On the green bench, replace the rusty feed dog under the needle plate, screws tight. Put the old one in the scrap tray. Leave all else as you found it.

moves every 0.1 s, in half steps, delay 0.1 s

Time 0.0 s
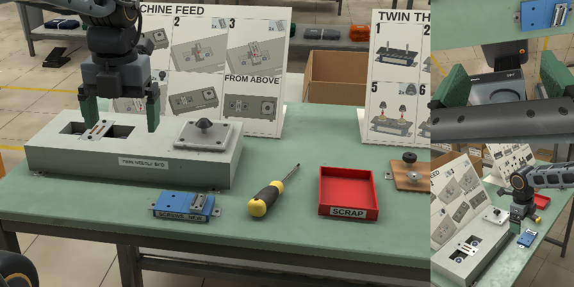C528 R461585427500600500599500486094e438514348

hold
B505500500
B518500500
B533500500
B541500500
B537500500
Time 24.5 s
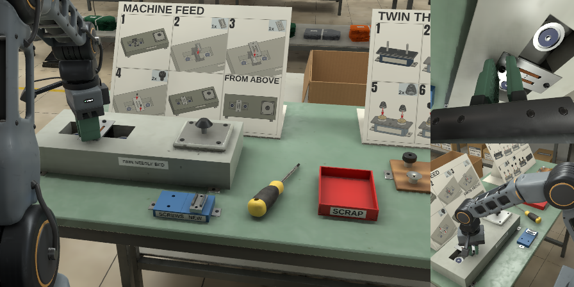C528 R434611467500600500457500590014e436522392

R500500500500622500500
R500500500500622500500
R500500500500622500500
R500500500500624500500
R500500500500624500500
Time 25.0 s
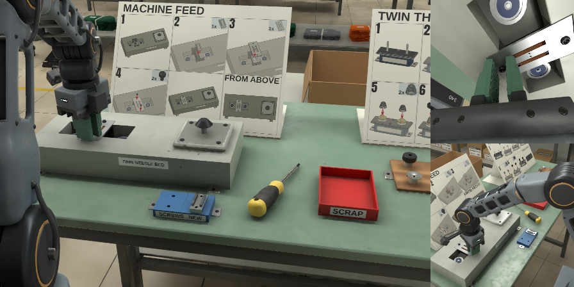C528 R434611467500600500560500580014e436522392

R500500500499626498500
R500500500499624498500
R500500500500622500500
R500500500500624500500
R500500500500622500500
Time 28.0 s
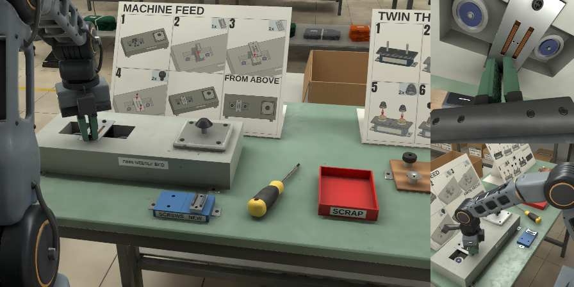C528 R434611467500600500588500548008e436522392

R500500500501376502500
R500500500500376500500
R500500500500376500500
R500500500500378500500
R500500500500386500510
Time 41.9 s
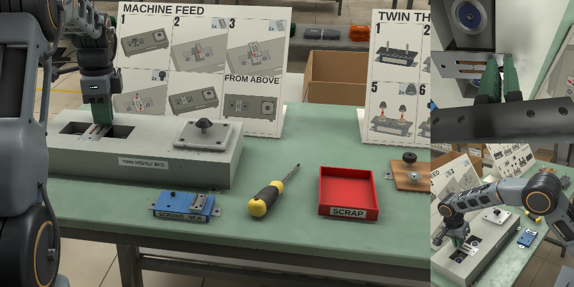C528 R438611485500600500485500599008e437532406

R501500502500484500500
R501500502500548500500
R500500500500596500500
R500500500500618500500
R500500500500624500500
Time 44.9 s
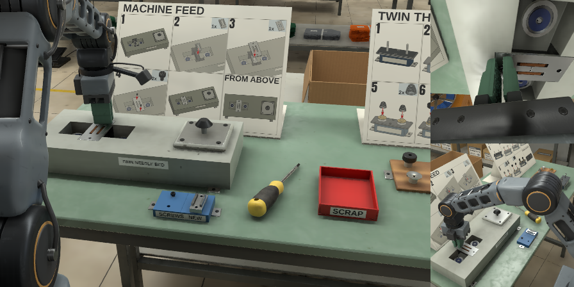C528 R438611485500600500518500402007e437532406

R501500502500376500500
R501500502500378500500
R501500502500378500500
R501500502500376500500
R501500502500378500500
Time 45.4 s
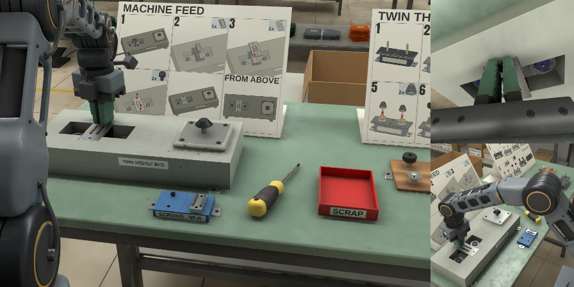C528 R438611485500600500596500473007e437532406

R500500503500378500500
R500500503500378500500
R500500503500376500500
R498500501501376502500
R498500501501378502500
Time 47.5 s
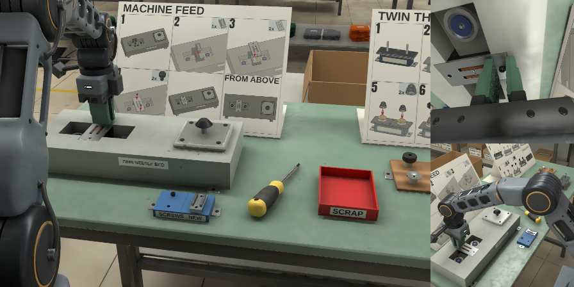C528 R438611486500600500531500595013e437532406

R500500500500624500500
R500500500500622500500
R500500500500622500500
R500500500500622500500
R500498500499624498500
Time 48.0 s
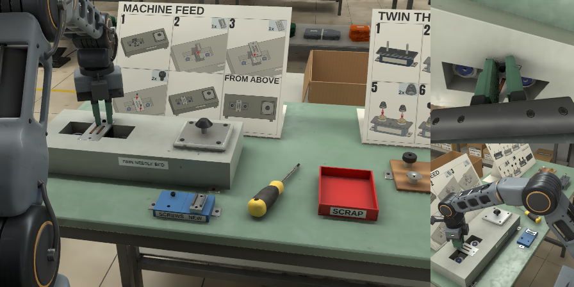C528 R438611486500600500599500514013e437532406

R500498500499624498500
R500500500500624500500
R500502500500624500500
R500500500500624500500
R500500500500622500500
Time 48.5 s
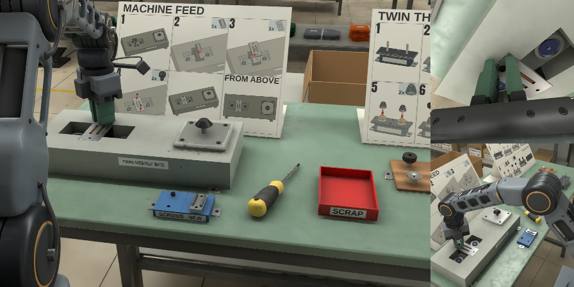C528 R438611486500600500556500417013e437532406

R500500500502622499500
R501500502499622498500
R500500500500624500500
R500500500500616500487
R500498500500572500500
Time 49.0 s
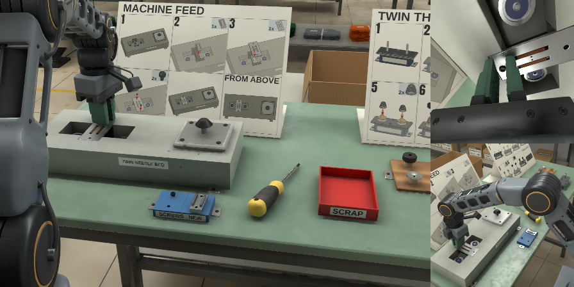C528 R438611486500600500451500413013e437532406

R500500500500516500500
R500500500500452500500
R500500500500406500500
R500500500500382500500
R500500500500378500500
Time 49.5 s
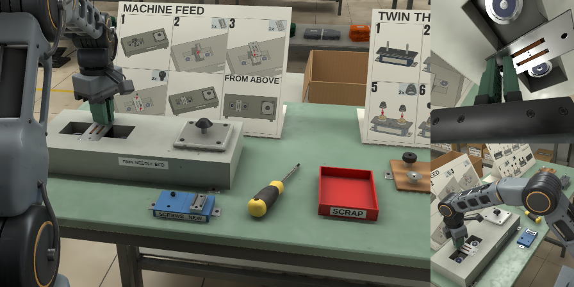C528 R438611486500600500453500412007e437532406

R501500502500376500500
R501500502500378500500
R501500502500376500500
R501500502500376500500
R501500502498378501500
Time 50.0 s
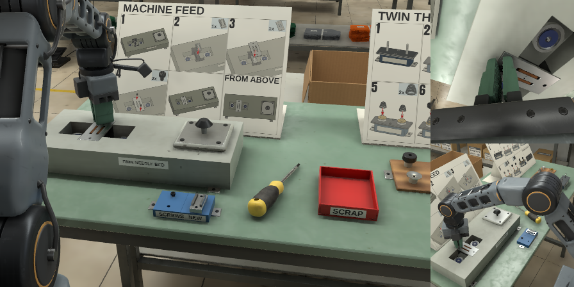C528 R438611485500600500559500419007e437532406

R501500502498378501500
R500500503501376502500
R500500503501376502500
R500500503501376502500
R500500503500376500500
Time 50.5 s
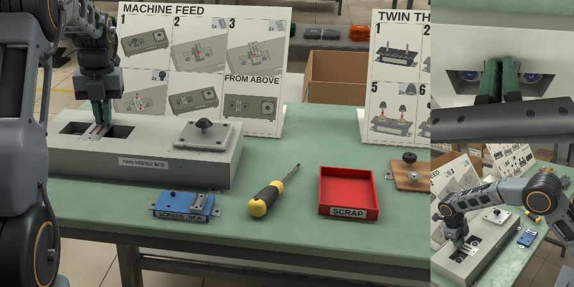C528 R438611485500600500599500516007e437532406

R500500503501376502500
R500500503501376502500
R498500501501376502500
R498500501500376500500
R498500501500376500500
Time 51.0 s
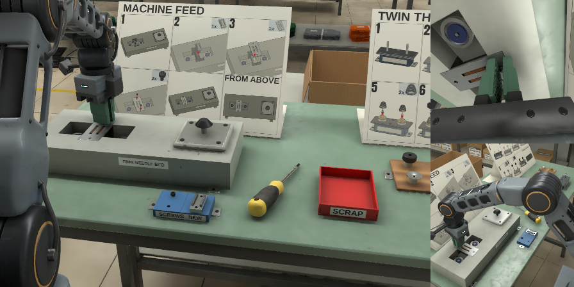C528 R438611485500600500529500596007e437532406

R498500501501386502510
R498500501501428502506
R498500501500484500500
R498500501500548500500
R500500500500596500500
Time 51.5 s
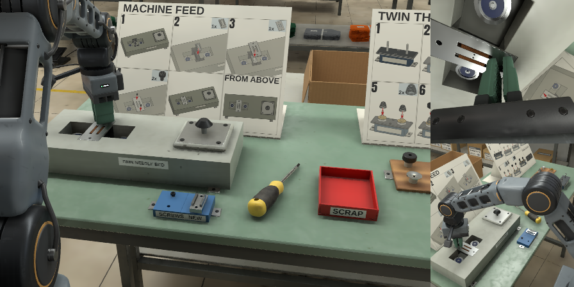C528 R438611486500600500456500590009e437532406

R502500499500620500500
R500500500500624500500
R500500500500624500500
R500500500499622498500
R500500500499624498500
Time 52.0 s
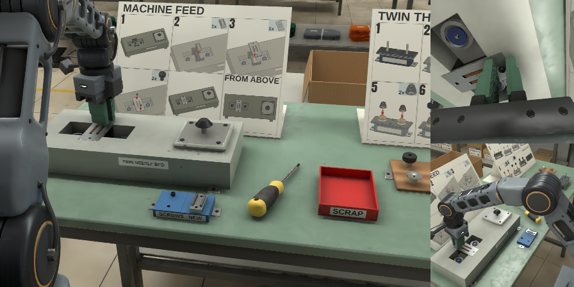C528 R438611486500600500551500586013e437532406

R500500500500624500500
R500500500500622500500
R500500500500622500500
R500500500500622500500
R500500500500624500500
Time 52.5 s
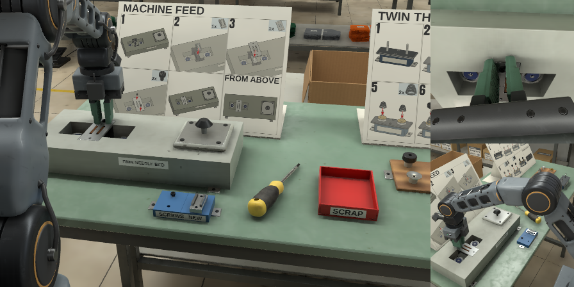C528 R438611486500600500600500492013e437532406

R502498499499624498500
R500500500499624498500
R500500500500622500500
R500500500502624499500
R500500500500622500500
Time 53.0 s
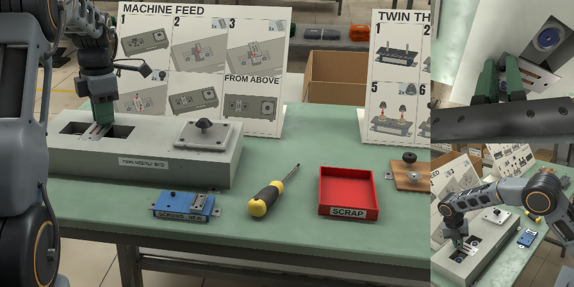C528 R438611486500600500536500407013e437532406

R500500500500622500500
R500500500500624500500
R500500500499616498487
R500500500500572500500
R500500500500526500500
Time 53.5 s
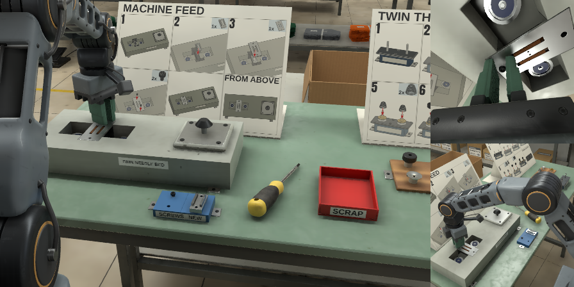C528 R438611486500600500434500425013e437532406

hold
R500500500
hold
hold
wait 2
R500500500500450500500
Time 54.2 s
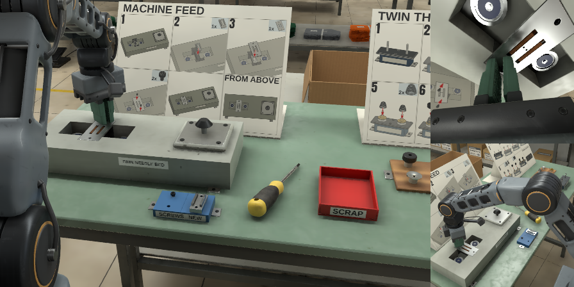C528 R438611486500600500426500432008e437532406

R500500500500400500500
R500500500500380500500
R500500500500378500500
R500500500501376502500
R500500500501378502500
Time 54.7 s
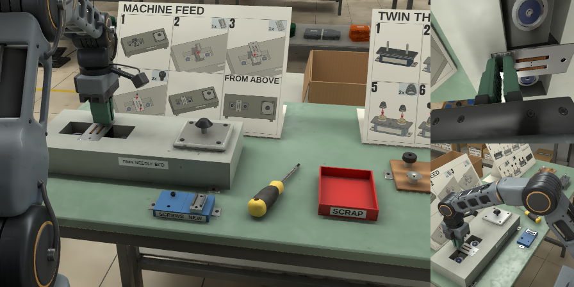C528 R438611486500600500496500400008e437532406

R500500500500378500500
R500500500500378500500
R500500500500378500500
R500500500500376500500
R500500500500376500500
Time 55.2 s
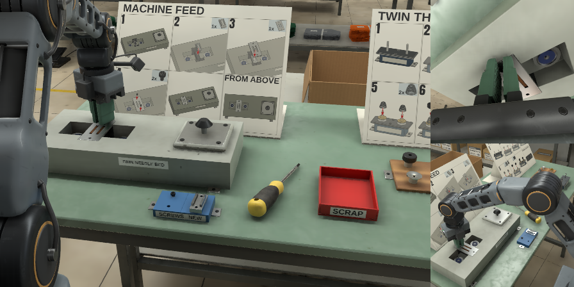C528 R438611485500600500587500452008e437532406

R500500500498376501500
R500500500498376501500
R500500500500378500500
R500500500501378502500
R500500500500376500500
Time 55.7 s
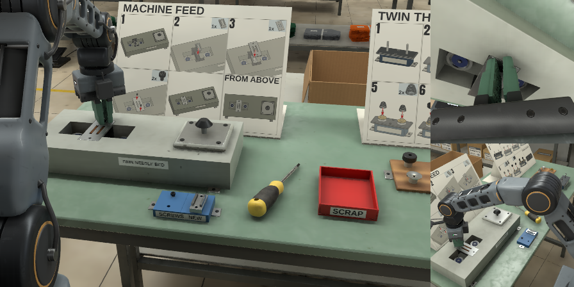C528 R438611485500600500582500557008e437532406

R500500500500378500500
R500500500500378500500
R500500500501378502500
R500500500501384502510
R500500500500428500506
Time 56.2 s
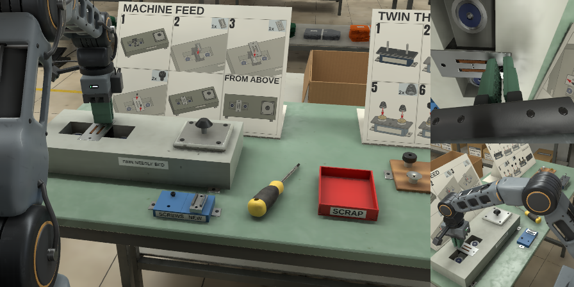C528 R438611486500600500485500599007e437532406

R500500500500482500500
R500500500500548500500
R500500500500596500500
R500500500500618500500
R500500500500624500500
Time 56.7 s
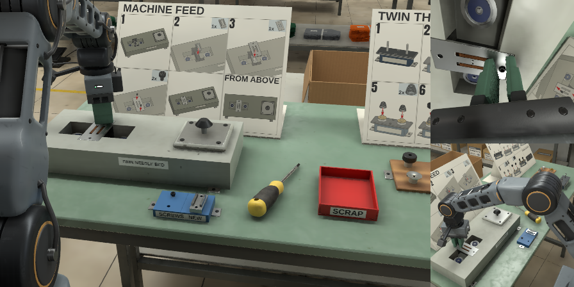C528 R438611486500600500487500599013e437532406

R500500500499624498500
R500500500499622498500
R500500500500624500500
R500500500500624500500
R500500500500624500500
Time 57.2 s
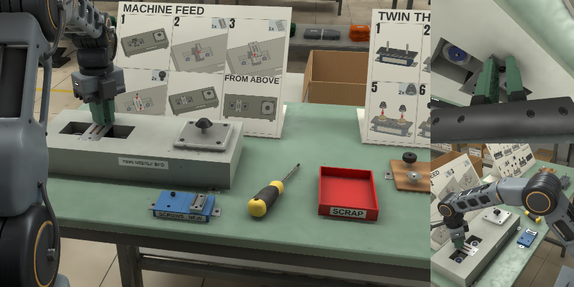C528 R438611486500600500583500556013e437532406

R500500500500622500500
R500500500500622500500
R500500500500624500500
R501500502499624498500
R500500500499622498500
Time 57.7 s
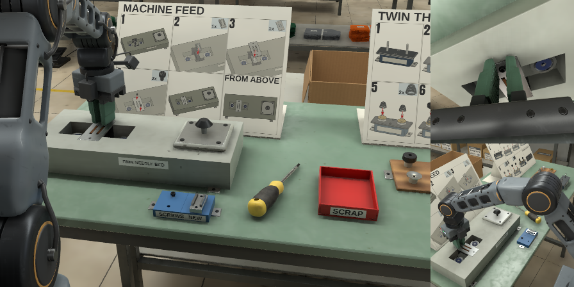C528 R438611486500600500586500449013e437532406

R500500500500624500500
R500500500502622499500
R500500500500622500500
R500500500500622500500
R500500500500624500500
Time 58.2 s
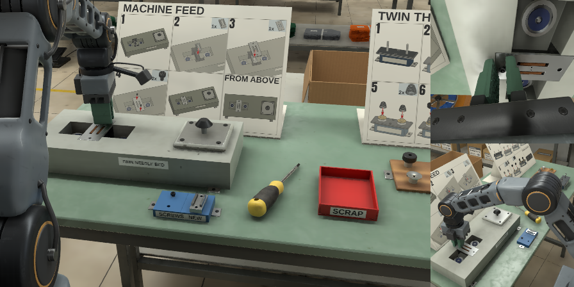C528 R438611486500600500494500400013e437532406

R500500500499614498487
R500500500500572500500
R500500500500518500500
R500498500500452500500
R500498500500404500500
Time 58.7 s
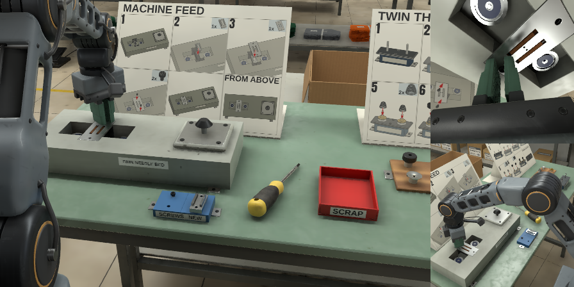C528 R438611486500600500427500431009e437532406

R500498500500382500500
R500498500500378500500
R500498500501376502500
R501498502501378502500
R501498502500376500500
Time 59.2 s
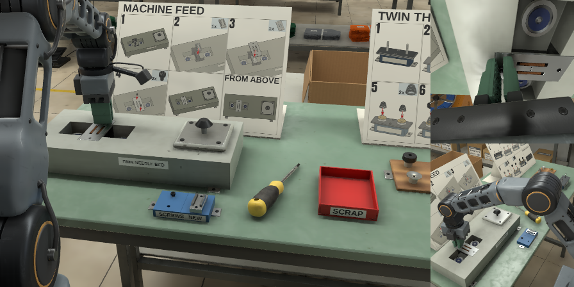C528 R438611485500600500517500402008e437532406

R501498502500378500500
R501498502500376500500
R501498502500378500500
R501498502500376500500
R500498503501378502500
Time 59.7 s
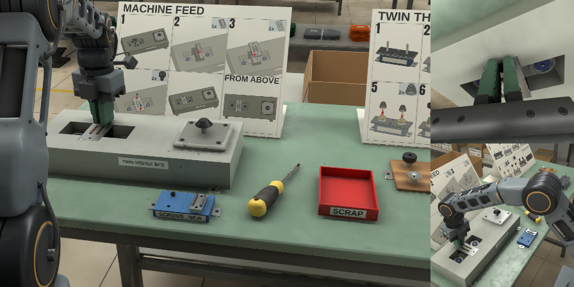C528 R438611485500600500596500473008e437532406

R500498503501378502500
R500498503500378500500
R500498503500376500500
R498498501501376502500
R498498501501376502500
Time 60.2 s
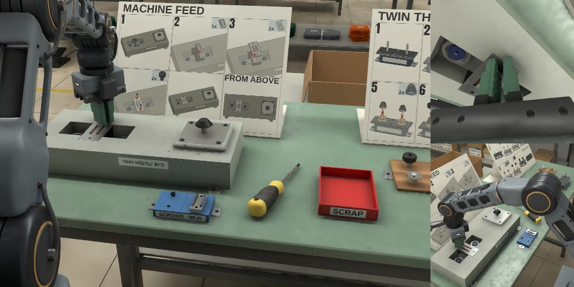C528 R438611485500600499567500574008e437532406

R498498501501376502500
R498498501500378500500
R498498501500386500510
R498498501500426500506
R500498500501474502500
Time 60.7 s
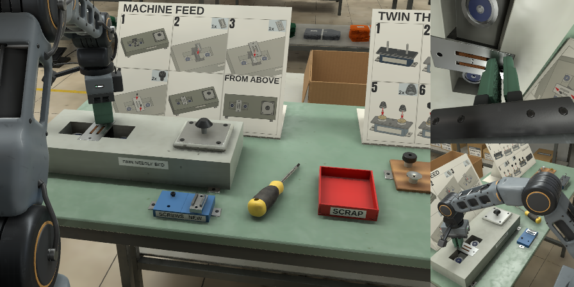C528 R438611486501600500466501594008e437532406

R500500500
hold
hold
hold
hold
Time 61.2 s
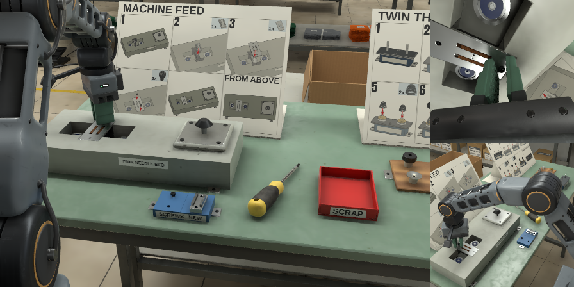C528 R438611486500600500455500589014e437532406

hold
R500500500500550500500
R500500500499598498500
R500500500499622498500
R500500500500622500500
R500498500500624500500
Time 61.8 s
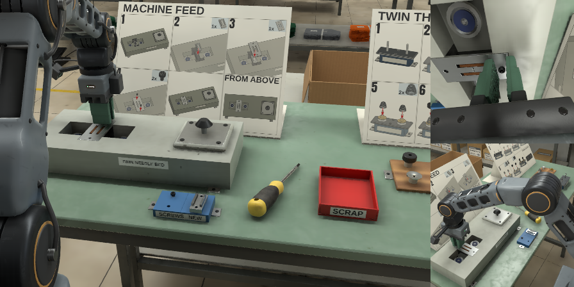C528 R438611486500600500520500598014e437532406

R500498500500624500500
R500500500500624500500
R500500500500624500500
R500500500499624498500
R500500500499622498500
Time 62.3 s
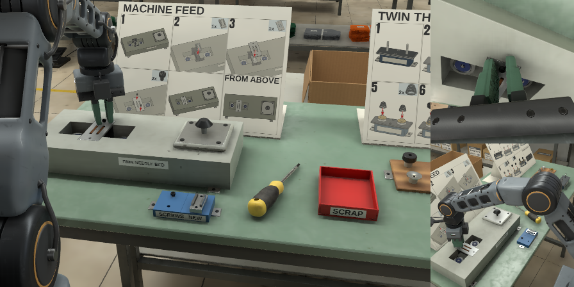C528 R438611486500600500597500525014e437532406

R500500500500624500500
R500500500500622500500
R500500500500622500500
R500500500500622500500
R500500500500624500500
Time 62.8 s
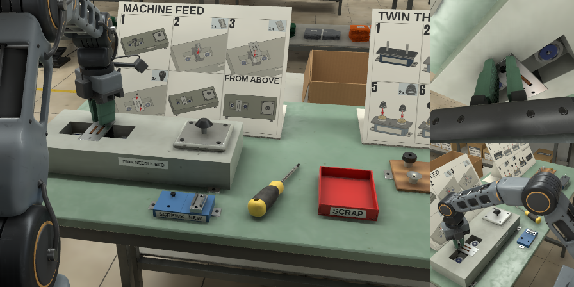C528 R438611486500600500565500424014e437532406

R502500499499622498500
R500500500499622498500
R500500500502624499500
R500500500502624499500
R500500500500616500486
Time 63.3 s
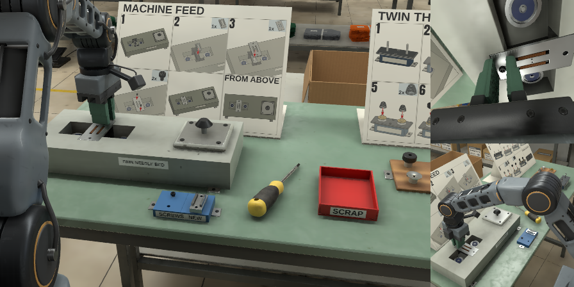C528 R438611486500600501460500408014e437532406

R500500500500572500500
R500500500500516500500
R500500500500452500500
R500500500500404500500
R500500500500380500500
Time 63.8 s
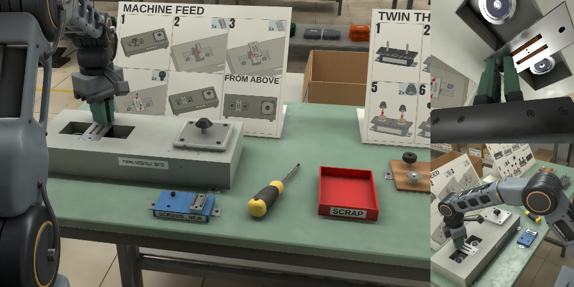C528 R438611486500600500444500417008e437532406

R500500500500376500500
R500500500500378500500
R501500502500378500500
R501500502498376501500
R501500502498376501500
